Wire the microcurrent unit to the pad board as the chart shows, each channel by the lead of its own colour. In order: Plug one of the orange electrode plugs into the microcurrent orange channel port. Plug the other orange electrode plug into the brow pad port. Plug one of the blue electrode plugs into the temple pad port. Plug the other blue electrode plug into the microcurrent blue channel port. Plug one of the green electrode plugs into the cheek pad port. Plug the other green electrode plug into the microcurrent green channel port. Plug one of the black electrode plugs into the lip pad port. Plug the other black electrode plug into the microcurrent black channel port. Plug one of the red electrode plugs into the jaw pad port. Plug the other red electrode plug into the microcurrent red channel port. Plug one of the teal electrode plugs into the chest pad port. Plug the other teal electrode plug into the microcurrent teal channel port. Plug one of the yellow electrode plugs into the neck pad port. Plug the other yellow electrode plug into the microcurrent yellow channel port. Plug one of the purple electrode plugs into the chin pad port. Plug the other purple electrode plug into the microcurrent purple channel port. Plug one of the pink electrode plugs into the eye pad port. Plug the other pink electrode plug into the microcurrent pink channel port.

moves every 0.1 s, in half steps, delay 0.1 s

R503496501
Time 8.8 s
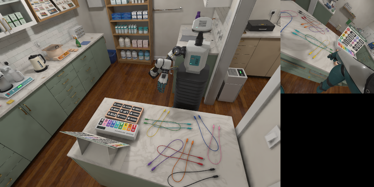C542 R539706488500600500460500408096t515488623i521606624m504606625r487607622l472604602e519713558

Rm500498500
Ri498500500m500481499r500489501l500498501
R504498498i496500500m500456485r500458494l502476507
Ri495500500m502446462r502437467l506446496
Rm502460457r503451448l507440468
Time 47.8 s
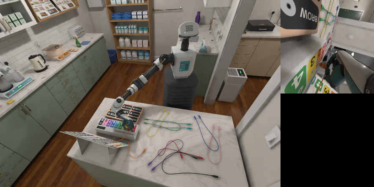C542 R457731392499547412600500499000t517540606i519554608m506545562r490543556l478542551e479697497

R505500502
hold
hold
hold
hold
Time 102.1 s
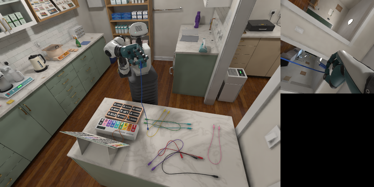C542 R500581387534505406593487534000t517538606i520553608m506545562r490543556l478541551e460642470

R590554501485480522500
R598568503480476522500
R593576503479474523500
R582584503475474521500
R567592502474474519500t501507497
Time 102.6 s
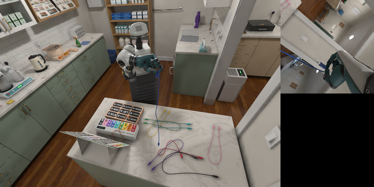C542 R520597387550498413586509550000t517538606i520554608m506545562r490543556l478541551e467649471

R536604494473474513500i501493496
R504608486473476508500t501509496i501492495
R461602478477482504500t501510495i501490494
R428586478479488500500t502511494i501489493
R405570481483494498500
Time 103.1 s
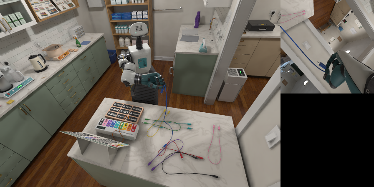C542 R516622383564484425576526559000t517539606i519554608m506545562r490543556l478541551e461666469

R396560486487498498500t502508496i502492495
R393550493492500498500t501506497i501494496l501501499
R392546498493502499500
R393550504
R397558509497502504500
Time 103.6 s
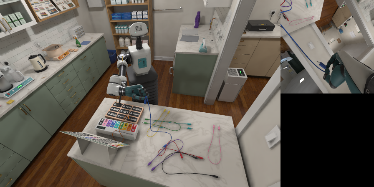C542 R490636381563479426577529557000t517539606i519554608m506545562r490543556l478542550e441679469

R403568515501500506500t501507496i502492495
R410574520502500508500t501506497i501493496
R420580526508498510500
R429586532510498510500t501507496i501492495
R435590536513496511500i502493496
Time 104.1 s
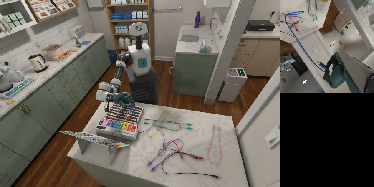C542 R470655386565487425575531559000t517539606i519554608m506545562r490543556l478542550e422690475

R442594539514494513500t501506497
R446594543517494514500t501507496i502492495
R453596547519494514500t501509495i501491494
R456594549521494513500t501507496i500492495
R458596553524492514500t501506497i498494497
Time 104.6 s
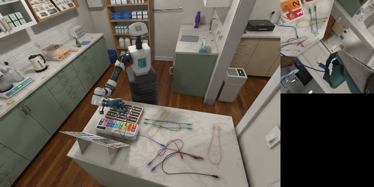C542 R458677395568503427569530566000t517539606i523553608m506545562r490543556l478542550e407699486

R460594556524492514500t501507496i498493496
R464592559524492514500t501506497i500494496
R466592562526492513500
R467592564528492514500i501493496
R467588568529492516500
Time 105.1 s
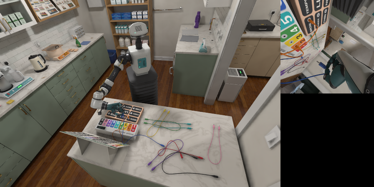C542 R449701409571525434562523575000t517539607i519554608m506545562r490543556l478542550e396703497

R466586571529492516500t501507496
R468582575531492515500
R469582576533492514500t501506497
R468578579533492514500
R468574579530490513500
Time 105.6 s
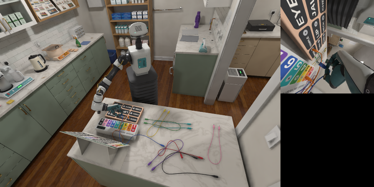C542 R440725429570551450554508584000t517539607i519554609m506545562r490543556l478542550e388705508

R474558569527492512500
R482542554521494509500t501507496
R489524534515496506500
R495514519t501506497
R499502510504500503500
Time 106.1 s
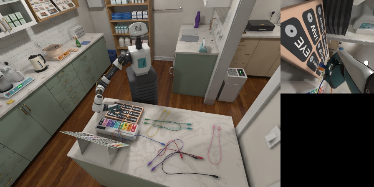C542 R436734439569561460550500586000t517539607i519554609m506545562r490543556l478542550e384705513

R502498504501500502500
hold
R503498501
hold
hold
hold
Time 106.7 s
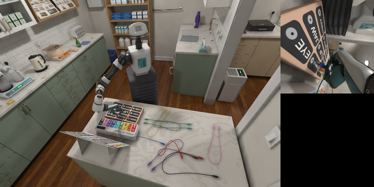C542 R436734439568561460550500586000t517539607i519554609m506545562r490543556l478542550e384705513

R501496502
R500496500
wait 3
R496500502496500493500
R492502502492500486500
R490504503490500485500
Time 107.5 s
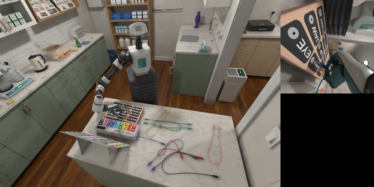C542 R435734438571558459550500586000t517539607i519554609m506545562r490543556l478542550e383704514

R496504505492500490500
R504506503497500495500
R508508502
R510510501
R510508501
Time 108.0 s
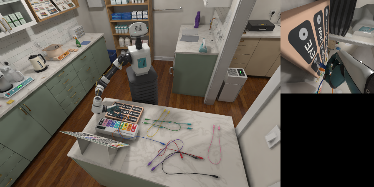C542 R435736439573553458550500586000t517539607i519554609m506545562r490543556l478542550e383705515

R508506502
R504504503
hold
R501500502
hold
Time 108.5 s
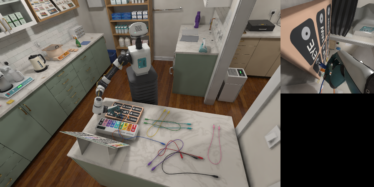C542 R436738439573553458550500586000t517539607i519554609m506545562r490543556l478542550e384706515

hold
hold
R505498502
R507500501
R507502501
hold
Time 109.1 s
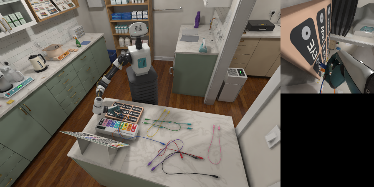C542 R436738439573553458550500586000t517539607i519554609m506545562r490543556l478542550e384707515

hold
R501498502
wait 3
R501498502
R500500504
R497500506499500498500
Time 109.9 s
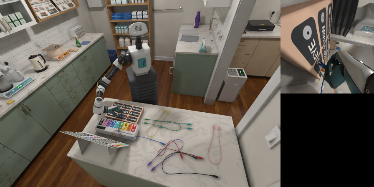C542 R436739439573553458550500586000t517539607i519554609m506545562r490543556l478542550e384707515

R492494507
R486490508496500497500
R481490511496500497500t502508496i501492495
R478494514497500495500t502510495i502490494
R478498514t502511494i502489493
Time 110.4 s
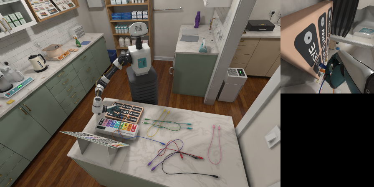C542 R434737440575550456550500586000t516539607i519554609m506545562r490543556l478542550e381704517

R475500514498500496500t503512493i503488492
R473502513498500496500t503513492i503486491
R475506512i502486490
R482504508499500498500
R489504506
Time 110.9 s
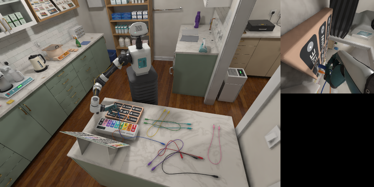C542 R429736443577546456550500587000t516539607i519554609m506545562r490543556l478542550e377700519

hold
hold
hold
R501504502t503517489i503483488l500499501
R500508500i504482487
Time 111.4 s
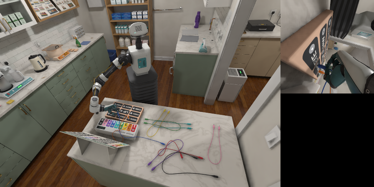C542 R429737443577546456550500587000t517539607i519554609m506545562r490543556l478542550e377700519

R500512500t504518488
R500514500t504518488
R500514500
R498514501
R498514501
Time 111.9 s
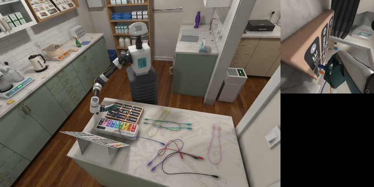C542 R429738443577546456550500587000t516539607i519554609m506545562r490543556l478541551e378701519

R500512500
hold
hold
R500498500t504516489i504484488m500500501r500500501
Rt502507494i502493493m500499505r500498503l501498502
Rt501497499i500503497m500499509r500497508l501499504
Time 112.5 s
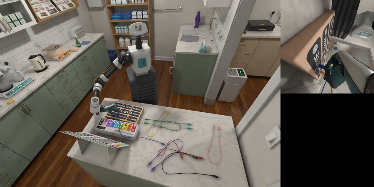C542 R429738443577546456550500587000t517539607i519554609m506545563r490543556l478541551e378701519

R501496502t501493501i499507499m500499509r500498505l501499505
R500494504t501492502i499507500l500499504
R500492504t500494501m500499503r500500502l500500502
Rt500499499m500500502l500500502
Rr500500502
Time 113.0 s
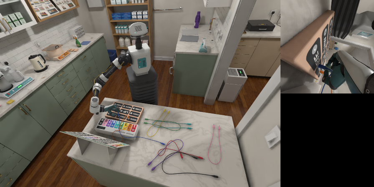C542 R428738443577547456550500587006t518531607i518562608m506543574r490540564l478540557e377700519

Ri500499500r500500502l500500502
Ri500499500r500500502
Rl501500501
R496488505
R483474511
R468454520500502500500
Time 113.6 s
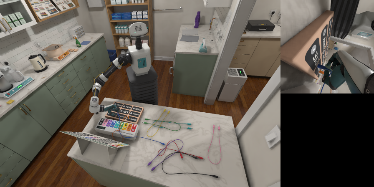C542 R427736443577547456550500587005t518532606i518562608m506544574r490540566l479539559e376698520

R452434524501502502500
R448420510506506506500
R456408483513514511500
R470410457518522513500
R481416444521528509500
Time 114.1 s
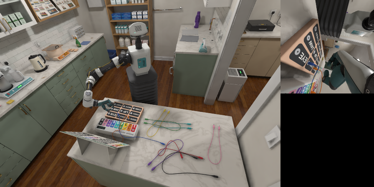C542 R416718442570554453557497582005t518532606i518562608m506544574r490540566l479539559e367679520

R494430439519532505500
R508446436516534500500
R528462430513534495500
R549480423511532487500
R557492430507528487500
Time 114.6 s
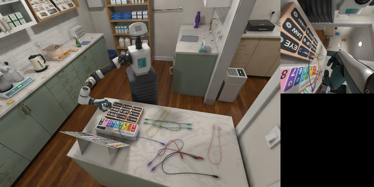C542 R420707424556561444578485561005t518532606i518562608m506544574r490540566l479539559e373686513

R551500447503520489500
R535502472501512493500
R518500490
hold
hold
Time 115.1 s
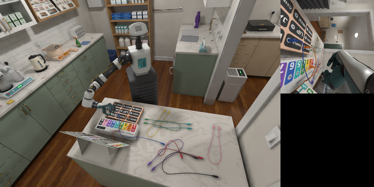C542 R426708418555559440581481555005t518532606i518562608m506544574r490540566l479539559e379693509

hold
hold
B502503500
B506511500
B513522500
B520534500
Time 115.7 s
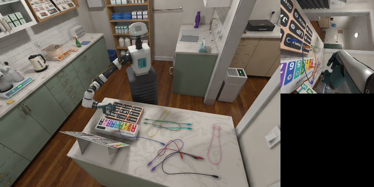C542 R429708417555558440581480555005t518532606i518562608m506544574r490540566l479539559e383693508

B526544500
B530552501
B533556501
B533556500
B533555500
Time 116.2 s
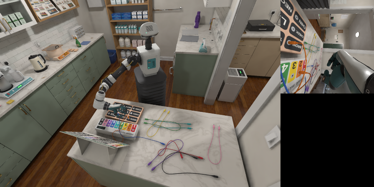C542 R457708409555559440581481555005t518532606i518562608m506544574r490540566l479539559e412693499

B530550500
B525542501
B519533501
B512522500
hold
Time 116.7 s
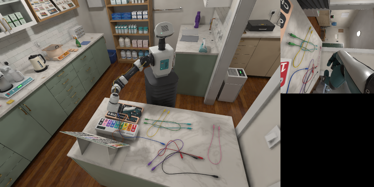C542 R482708402555559441581481555005t518532606i518562608m506544574r490540566l479539559e434692493

hold
hold
hold
hold
hold
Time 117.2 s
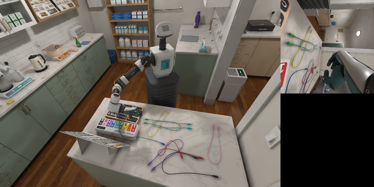C542 R481708402555559440581480555005t518532606i518562608m506544574r490540566l479539559e435693493

hold
hold
hold
hold
hold
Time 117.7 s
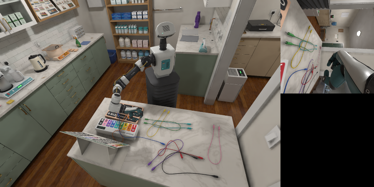C542 R482708402555559440581481555005t518532606i518562608m506544574r490540566l479539559e435693493

R505502493505506502500
R505508481511512503500
R508516468518522504500
R507522459523528505500
R508524457526534506500
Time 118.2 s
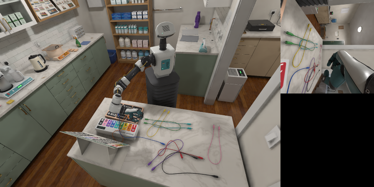C542 R483711398548565441586478546005t518532606i518562608m506544574r490540566l479539559e439697489

R508522457525534504500
R510520460524534503500
R511520462524534503500
R512520464524536503500
R513518465523536501500
